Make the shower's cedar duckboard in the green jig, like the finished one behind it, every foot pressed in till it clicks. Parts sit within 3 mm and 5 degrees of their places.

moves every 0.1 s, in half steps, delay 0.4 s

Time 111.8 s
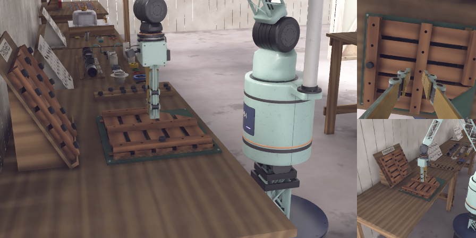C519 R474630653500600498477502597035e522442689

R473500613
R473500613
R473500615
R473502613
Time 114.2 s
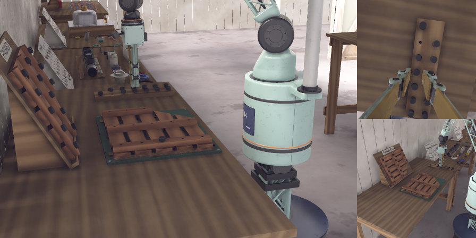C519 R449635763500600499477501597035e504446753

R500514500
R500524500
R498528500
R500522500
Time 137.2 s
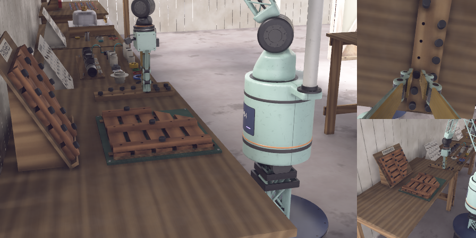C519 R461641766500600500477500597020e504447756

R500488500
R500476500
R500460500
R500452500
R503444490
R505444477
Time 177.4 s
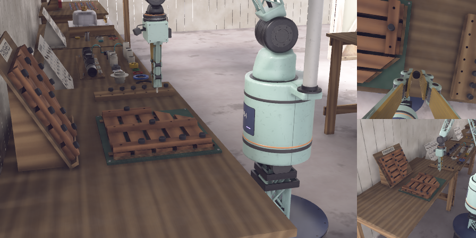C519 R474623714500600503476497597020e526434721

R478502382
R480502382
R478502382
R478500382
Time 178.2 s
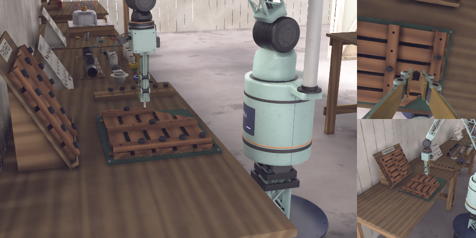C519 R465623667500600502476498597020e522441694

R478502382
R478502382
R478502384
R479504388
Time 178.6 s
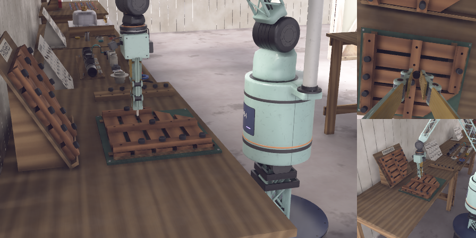C519 R461623643500600502476498597020e519446682

R480504398
R484508413
R487512433
R490520455
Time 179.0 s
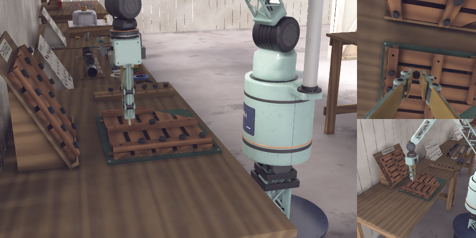C519 R456623619500600502476498597020e517454669

R492522473
R496520486
R499514496
R500508500
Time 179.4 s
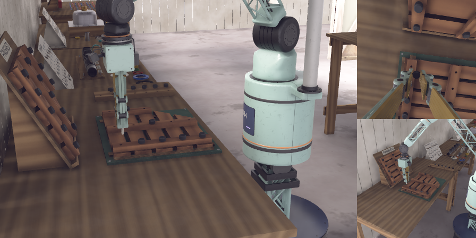C519 R453625603500600502476499597020e515460660

hold
hold
hold
R498506500
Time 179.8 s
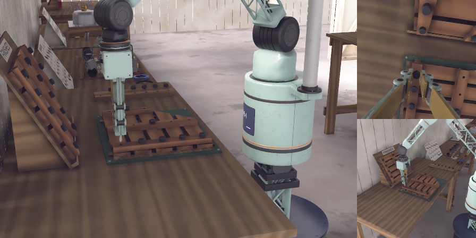C519 R452628601500600500476500597020e514461659

R498514500
R500518500
R500518500
R500520500
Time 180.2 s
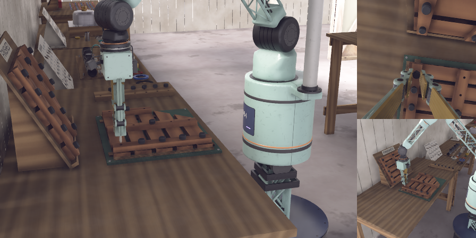C519 R452629601500600500476500597020e514462659

R500524500
R500526500
R500530500
R500530500
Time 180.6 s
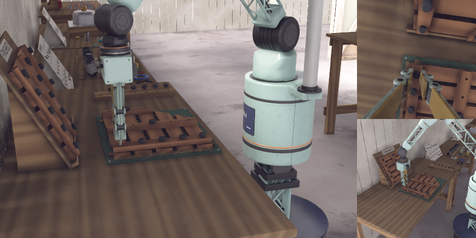C519 R452633600500600500476500597020e512464658

R500530500
R500520500
hold
hold
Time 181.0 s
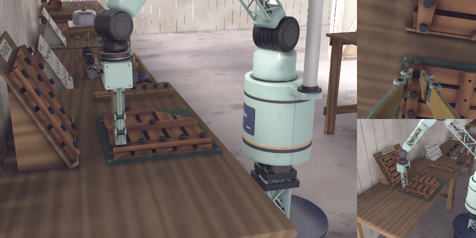C519 R452637600500600500476500597020e510466656

R500512500
R500504500
R500500500
R500496500
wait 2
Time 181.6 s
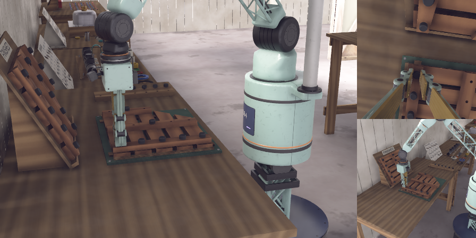C519 R452637600500600500476500597020e511466656

R500498500
R500500500500500500514
R500502500
hold
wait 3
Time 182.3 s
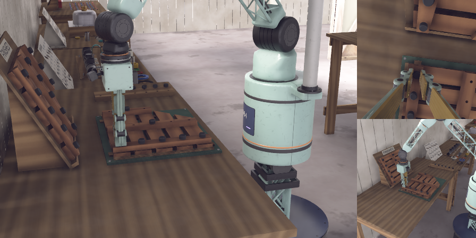C519 R452637600500600500476500597027e511466656

R500492500
R500484502
R499476510
R499474524
R498476547
R497480569
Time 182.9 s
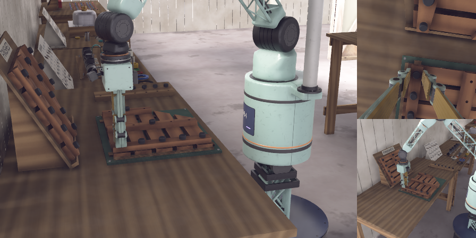C519 R452636600500600500476500597034e511465657

R494488592
R495496608
R494500616
R496500618
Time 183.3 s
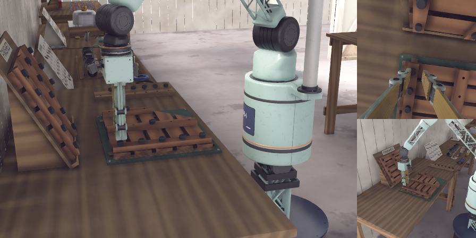C519 R452631607499600500476500597034e513460663

R496498618
R496500618
R494500620
R494500620
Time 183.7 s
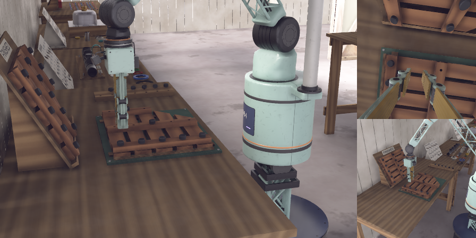C519 R451630629500600498476501597034e511453677

R494500618
R494500616
R494500618
R494500620
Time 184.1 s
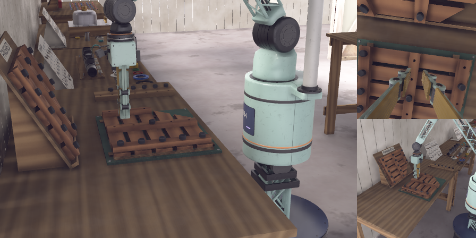C519 R450630654500600498476502597034e510449691

R496500618
R496500618
R494500618
R494502620
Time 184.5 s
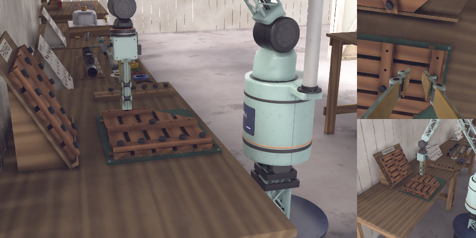C519 R449630678500600498476502597034e509446704

R494502620
R494500618
R494500620
R494500618
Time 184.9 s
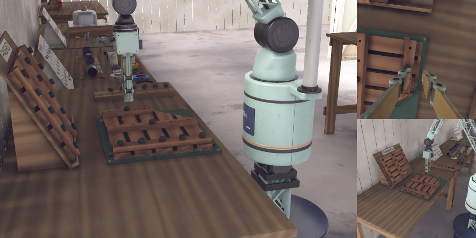C519 R449630702500600498476502597034e508444719

R494500620
R494500620
R492500620
R494500616
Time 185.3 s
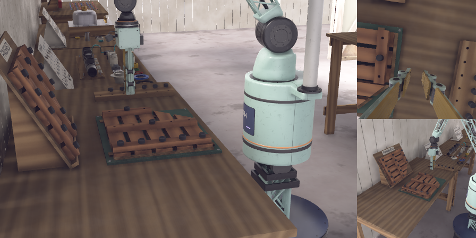C519 R448630726500600497476502597034e507443733

R495500612
R494502604
R494506588
R495510569
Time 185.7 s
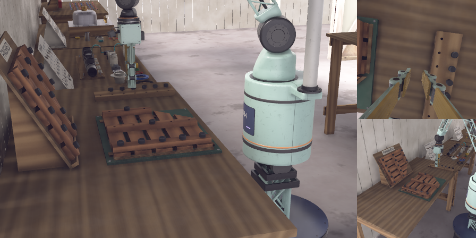C519 R447630750500600497476503597034e507444748

R496516547
R496520529
R498518512
R499514504
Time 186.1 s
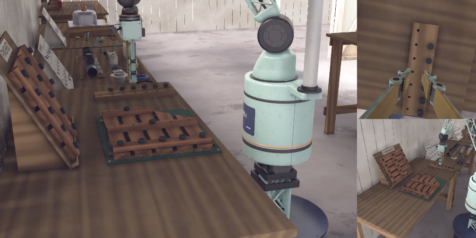C519 R446631770500600497476502597034e506446758

hold
hold
hold
R500514500
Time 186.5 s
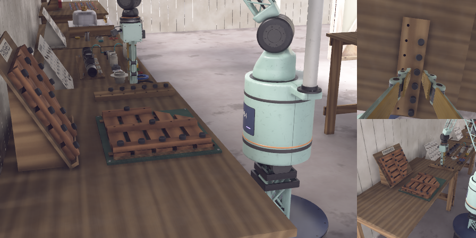C519 R446634775500600499476501597034e503448761

R500526500
R500530500
R500520500
R502514500
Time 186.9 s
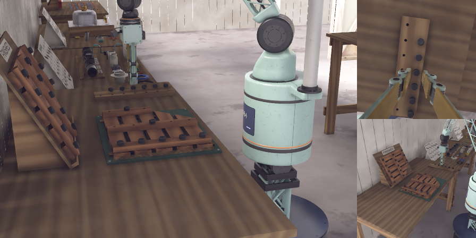C519 R446635775500600500476500597034e502448760

hold
R500504500
hold
R500500500500500500465
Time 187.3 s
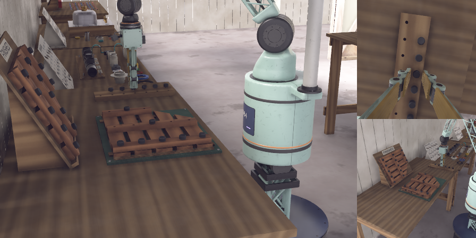C519 R446640775500600500476500597034e499451761

hold
hold
hold
hold
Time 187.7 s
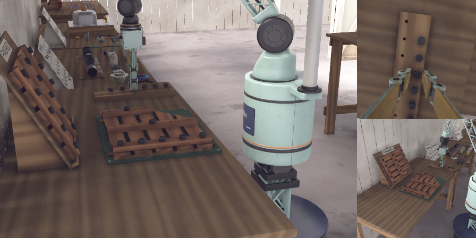C519 R446641775500600500476500597034e498451761

hold
hold
hold
R500490500
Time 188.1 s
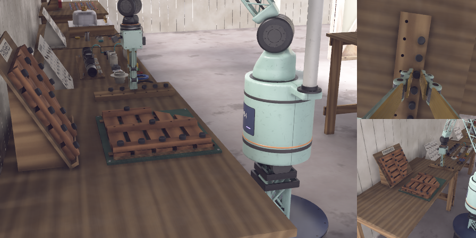C519 R446641775500600500476500597020e499451761

R500478500
R500460500
R500450498
R505442491
R509446481
R519456463
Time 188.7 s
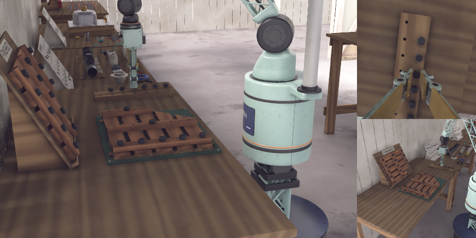C519 R446638775500600500476500597020e502449761

R531470443
R542484422
R546494407
R551500400
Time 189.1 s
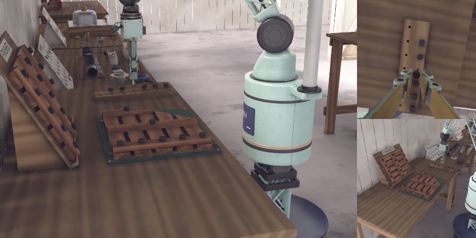C519 R447626772499600500476500597020e511442756

R553502400
R553502400
R553502400
R553500398
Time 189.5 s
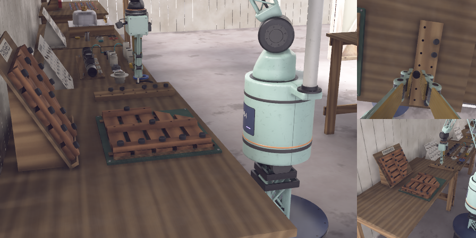C519 R456623756499600501476498597020e517437745

R553500398
R553500398
R553500398
R553500398
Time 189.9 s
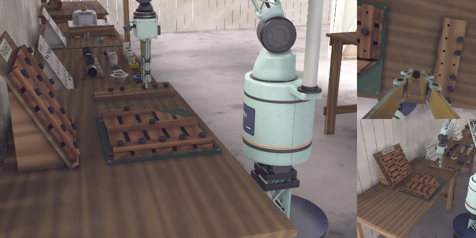C519 R466624735499600502476498597020e523434733

R553502400
R553502400
R553500398
R553500398
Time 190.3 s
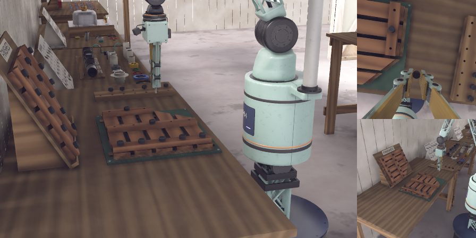C519 R477623714499600502476498597020e529432721

R553500398
R552500396
R553500398
R550500404
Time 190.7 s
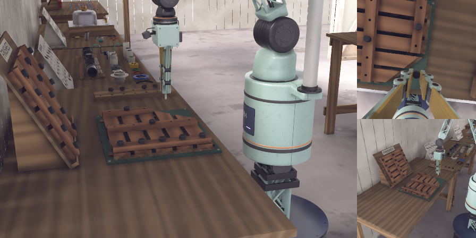C519 R488624694499600502476497597020e534431709

R545502413
R536506426
R528512442
R519516461
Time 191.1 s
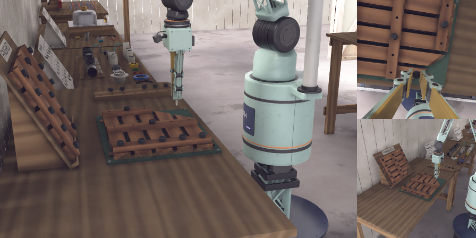C519 R498623673498600502476497597020e541431698

R511520476
R505518489
R501514496
R500506500
